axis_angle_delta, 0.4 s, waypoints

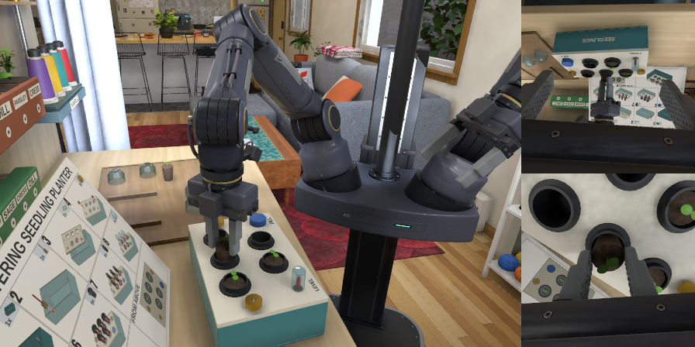R 548 -256 981, -1 0 -100, 16 99 0, 33. L 386 87 1123, 28 -62 -73, 91 40 0, 110. Base. Camera 1045 -21 1364, -86 -29 -41, -33 94 2

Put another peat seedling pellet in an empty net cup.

right position: -0.1 0.0 -1.3; rotation: -0.31 -0.91 0.28 0.2; gripper: 4.4
left position: 0.0 0.0 0.0
base: 0.0 0.0 0.0
